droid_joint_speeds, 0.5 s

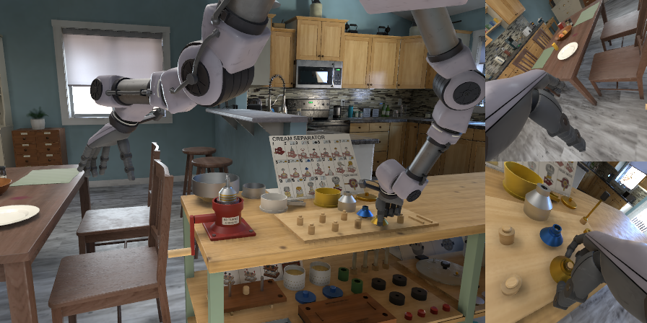R joints -35 28 55 -30 -27 136, 48 -615 820, 7 1 -100, -1 -100 -1, 31, tips 16 14 110, 24 77 110, 5 44 71, -11 40 64, -27 38 58. L joints 34 -19 55 157 54 -167, 641 -28 1046, 0 0 -100, -100 0 0, 96, tips 15 12 123, 26 -105 124, 5 -106 125, -16 -106 122, -40 -102 103. Torso joints 712. Base. Camera -34 564 1241, 45 -87 -19, -89 -46 0

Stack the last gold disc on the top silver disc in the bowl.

[-0.05, 0.02, 0.08, 0.05, -0.04, -0.02, 0.85, 0.000, 0.006, -0.002, 0.000, -0.007, -0.001, 0.000, 0.001, -0.009, 0.000, 0.000, -0.007, 0.000, 0.002, -0.004, 0.00, 0.00, 0.00, 0.00, 0.00, 0.00, 0.00, 0.000, 0.000, 0.000, 0.000, 0.000, 0.000, 0.000, 0.000, 0.000, 0.000, 0.000, 0.000, 0.000, 0.000, 0.000, 0.000, 0.000, 0.000, 0.000]
